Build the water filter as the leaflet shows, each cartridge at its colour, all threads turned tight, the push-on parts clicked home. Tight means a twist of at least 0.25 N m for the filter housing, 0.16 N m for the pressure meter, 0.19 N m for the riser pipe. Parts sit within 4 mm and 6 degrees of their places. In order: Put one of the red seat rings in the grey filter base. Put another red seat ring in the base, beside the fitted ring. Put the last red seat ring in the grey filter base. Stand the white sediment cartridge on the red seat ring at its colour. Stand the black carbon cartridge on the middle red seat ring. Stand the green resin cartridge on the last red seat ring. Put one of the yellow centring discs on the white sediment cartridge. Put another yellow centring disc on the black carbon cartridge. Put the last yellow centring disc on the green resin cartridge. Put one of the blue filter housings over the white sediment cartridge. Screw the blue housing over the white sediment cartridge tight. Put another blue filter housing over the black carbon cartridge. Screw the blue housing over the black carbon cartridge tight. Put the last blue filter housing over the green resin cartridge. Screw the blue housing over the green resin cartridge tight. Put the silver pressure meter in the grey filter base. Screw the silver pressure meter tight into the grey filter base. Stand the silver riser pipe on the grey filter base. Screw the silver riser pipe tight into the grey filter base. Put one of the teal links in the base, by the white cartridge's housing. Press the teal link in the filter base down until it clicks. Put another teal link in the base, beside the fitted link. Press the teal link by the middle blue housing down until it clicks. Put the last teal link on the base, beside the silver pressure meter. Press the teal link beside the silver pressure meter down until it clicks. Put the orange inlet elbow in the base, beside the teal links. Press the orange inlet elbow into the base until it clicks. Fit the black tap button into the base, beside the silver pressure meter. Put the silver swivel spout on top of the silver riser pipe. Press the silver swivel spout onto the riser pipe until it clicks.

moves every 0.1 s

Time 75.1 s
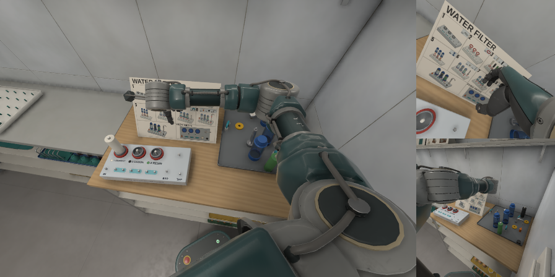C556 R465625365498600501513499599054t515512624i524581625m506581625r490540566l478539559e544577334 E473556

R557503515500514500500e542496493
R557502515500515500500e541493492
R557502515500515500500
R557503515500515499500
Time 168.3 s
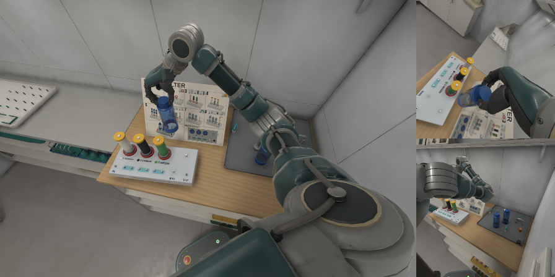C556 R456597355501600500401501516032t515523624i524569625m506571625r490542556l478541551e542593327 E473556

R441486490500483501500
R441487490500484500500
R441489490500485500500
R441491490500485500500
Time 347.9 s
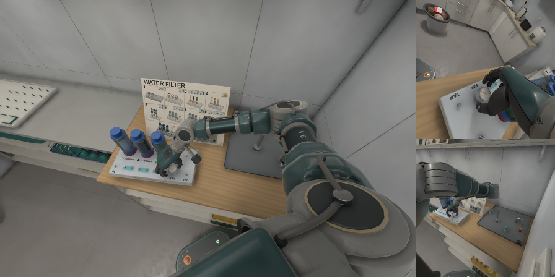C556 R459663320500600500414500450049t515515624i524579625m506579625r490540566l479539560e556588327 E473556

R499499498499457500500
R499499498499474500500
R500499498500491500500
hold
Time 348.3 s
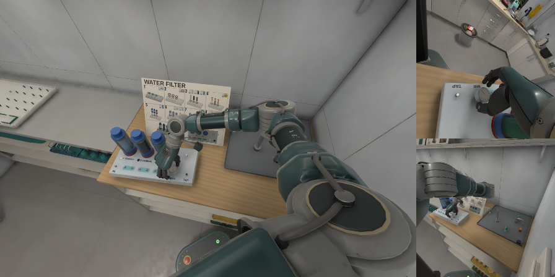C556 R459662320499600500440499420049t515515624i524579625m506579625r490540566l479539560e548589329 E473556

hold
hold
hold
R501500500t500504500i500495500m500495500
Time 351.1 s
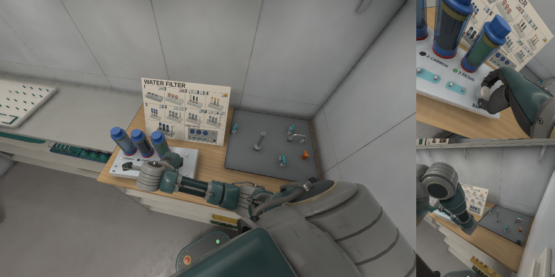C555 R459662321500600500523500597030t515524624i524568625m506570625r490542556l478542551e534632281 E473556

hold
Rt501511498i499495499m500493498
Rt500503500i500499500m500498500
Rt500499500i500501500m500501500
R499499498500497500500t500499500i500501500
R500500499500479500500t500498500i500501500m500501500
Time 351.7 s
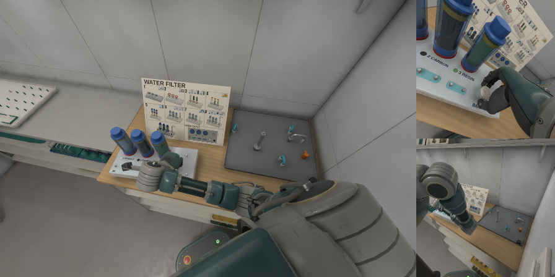C555 R459662321500600500521500598034t515523624i524570625m506573626r490542556l478542551e534632281 E473556

R500500499500458500500t500497500i500502500m500502500e545489524
R502501499500446499500t500494500i500506500m500506499r500499502l500499501
R502501499499444499500t500493500i500507500r500499504l500499504
R501500498499443500500t500495500i500506500l500499503e550467537
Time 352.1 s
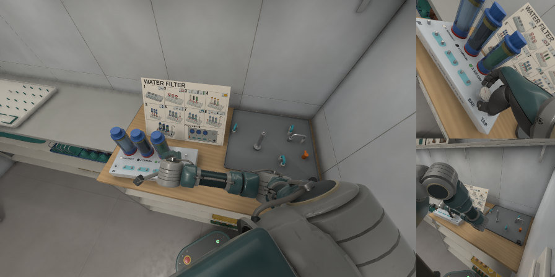C555 R459662321501600501458500591044t515517624i524575625m506578625r490541558l478541552e551626292 E473556

R500499497499443501500r500499506l501499505
R501500497499443501500
R501500498499444500500r500499505l500500503
R501499500499448500500m501500500r500500502l500500502
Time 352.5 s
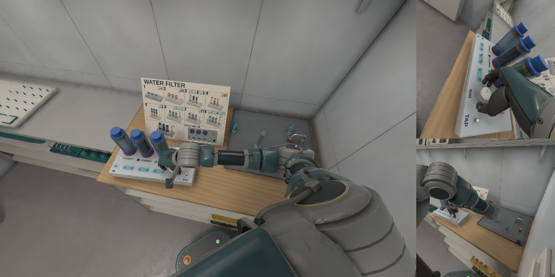C555 R459663320501600501406500535049t515515624i524578625m506579625r490540564l478540557e564610308 E473556

R500498501499451501500r500500502e499459538
R501499500499453501500l501500501
R501499501499455500500l501500501
R501499499499454500500
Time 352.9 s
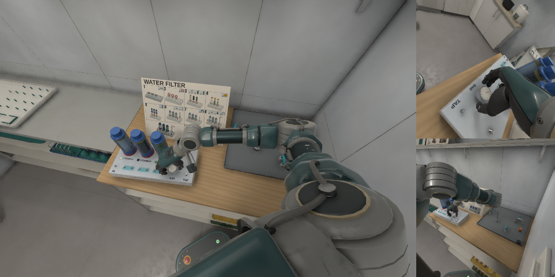C556 R459663320500600501405500470049t515515624i524578625m507579625r490540566l479540559e561597320 E473556

R501498499499450500500l500499501
R501498499499451500500
R500498499499468500500
R500499499499487500500
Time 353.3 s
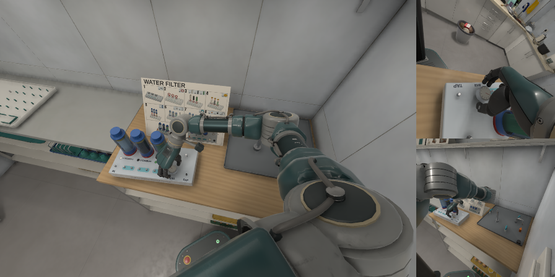C556 R460662320499600500438499421049t515515624i524578625m507579625r490540566l478539560e550596325 E473556

R501500499
hold
Rt500501500
Rt500506500i500494500m500494500
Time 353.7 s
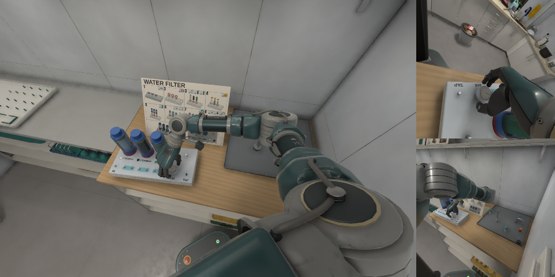C556 R460662321499600499440499420049t515515624i524578625m507579625r490540566l478539560e550596325 E473556

R499500499t500512500i500488500m500489500
Rt500512500i500488500m500488500
Rt501501500i499500500m499500500
Rt501504499i499500499m499499499r500500499l501500499
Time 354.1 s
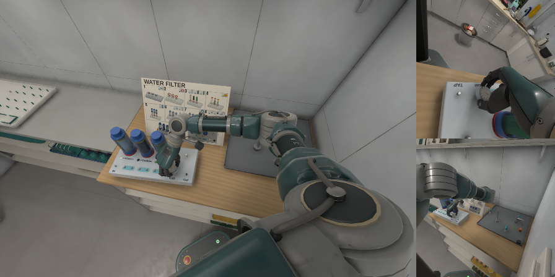C555 R460662321499600499440499420034t515522625i524570626m506572626r490540566l478539560e550596325 E473556

Rt501511497i499497499m499496498r500500497l501500497
R499500499500513500500t501516496i499493498m500493497
R498500498501534500500t501514497m500493498r500500497l501500497
R498500498501549500500t501515497i499491499m500491498r500500497l501501497
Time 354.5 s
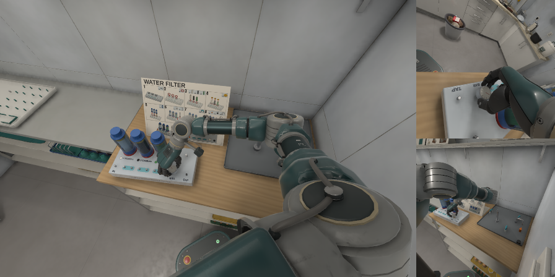C556 R460662320500600500419500441031t515524624i524569625m506571625r490540562l479539556e554596323 E473556

R498499498500553501500i499492499e533515478
R498500498500552501500r500500497l500500498e526530466
R498500498500551500500t500516496r500501497l500500498
R498501498501550500500e507534464
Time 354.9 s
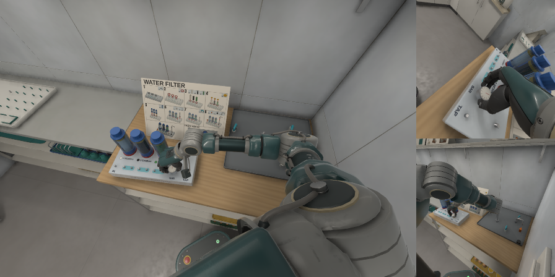C555 R459662320500600500400500499031t514524624i524568625m506570625r490540559l479540554e564605313 E473556

R498500499501553500500
R498500499501557500500r500501498l500501499
R498500500501560500500
R498500501501560500500
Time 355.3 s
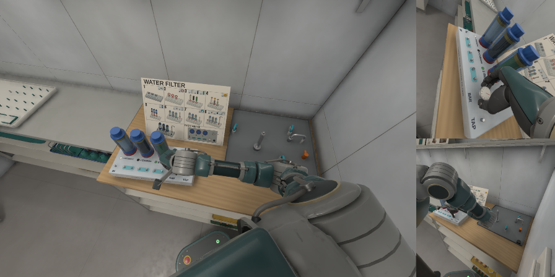C555 R459662321499600500427500568031t513524624i524568625m506570625r490541557l478541552e560621296 E473556

R499500501501560499500t503516496r500501499l500501499
R499500501501560499500e442527462
R499499500501561499500
R500499499501559499500e437511472
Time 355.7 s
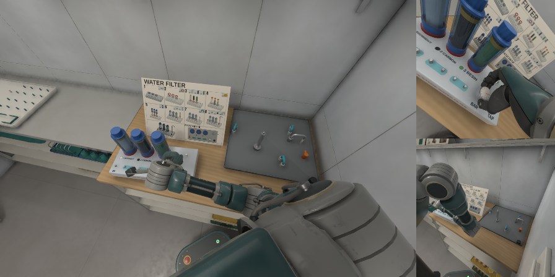C555 R459662322499600500512500599031t514523624i524568625m506570625r490542556l478542551e539632280 E473556

R500499498500542499500
hold
R500499497500504499500
hold
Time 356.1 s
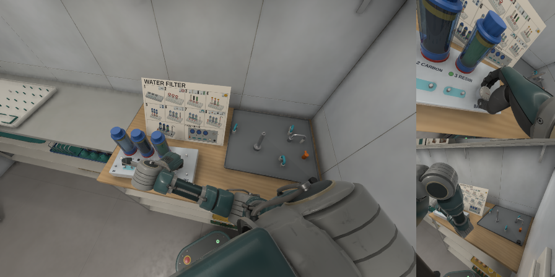C555 R459662322500600500537500593031t515524624i524568625m506570625r490542556l478542551e528634275 E473556

R499499498500500499500
R499499498
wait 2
Rt501514497i499494498m500493497
Rt500506499i500497499m500497499
Rt500499500i500501500m500501500
R500499498500497500500
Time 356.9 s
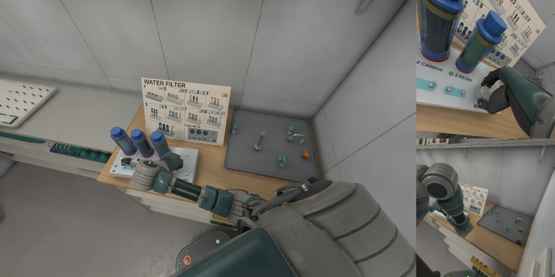C555 R459662322500600500537500593032t515523624i524570625m506572626r490542556l478542551e528634275 E473556

R500499499500479500500t500498500i500501500m500501500
R500500499500459500500t500497500i500502500m500502500e544495520
R501500499500447499500t500495500i500505500m500504500
R500500499500444500500t500493500i500508500m500507500r500499504l501498503
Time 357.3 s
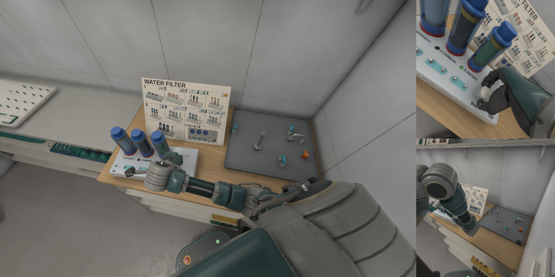C555 R459662322501600501492499600038t515520624i524573625m506574626r490542556l478542551e541632282 E473556

R500500498499444500500m500505500l501498506e555475537
R500500497499444500500r500497504l500499504
R500499498499444500500r500499505l500500502
R500499499499444500500l500500502
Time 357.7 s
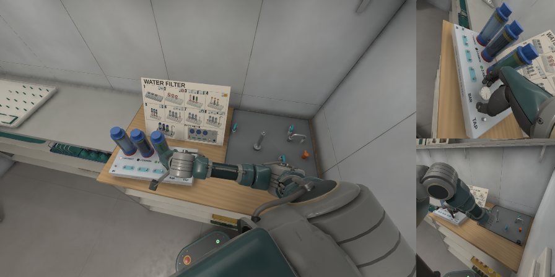C555 R459662321501600501425500566049t515515624i524579625m506579626r490540562l478540556e560621297 E473556

R501499500499445501500r500501503
R501499500499447501500r500500502
R501499501499449501500r500500502l500500502e500459540
R501498501499451500500
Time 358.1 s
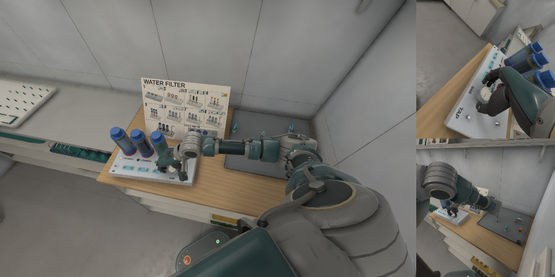C555 R459663320501600501400501498050t515515624i524579625m506579626r490540565l478540558e564605313 E473556

R501498501499451500500
R501499500499449500500
R500498500499458501500
R499498499499477501500
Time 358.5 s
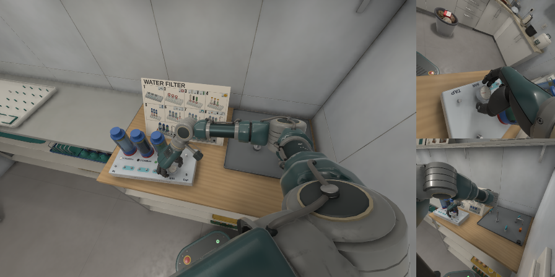C556 R460663321500600501419500442050t515515624i524579625m506579626r490540566l478540559e555599321 E473556

hold
hold
hold
hold
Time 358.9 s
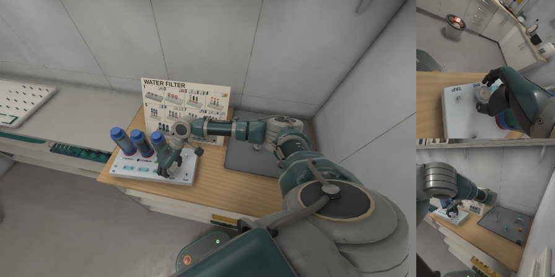C555 R460662321499600500426499433050t515515624i524579625m506579626r490540566l478540559e554599322 E473556

hold
Rt500506500i500494500m500494499
Rt500511500i500489500m500488499
Rt500512500i500488500m500488500
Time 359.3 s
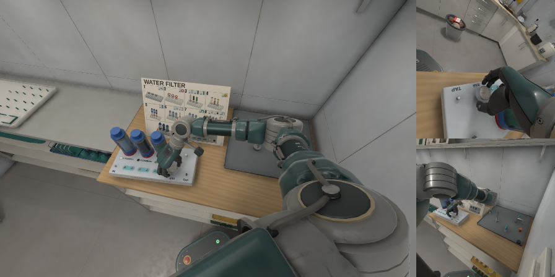C556 R460662321499600500426499433039t515519624i524573626m506574625r490540566l478540559e554599322 E473556

Rt500509500i499494500m500495500
Rt500499500i499499500m500499500
R500500499500503500500t501506498i499497499m500497498r500500499
R499500499500520500500t501513497i499493498m500493498r500500497l501500498
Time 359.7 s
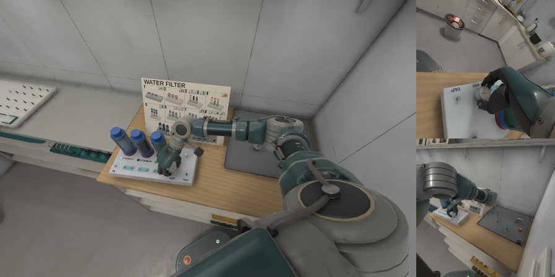C556 R460662321499600500424499435032t515522624i524569626m506570625r490540566l478540559e554599322 E473556

R499501499500538500500t501517496i499491498m500492497
R499500498501548500500i499492498r500500497l501500497e528516477
R499500498501550500500t501517496i499491498m500491497r500500497e522526469
R498500498500552500500l500500498
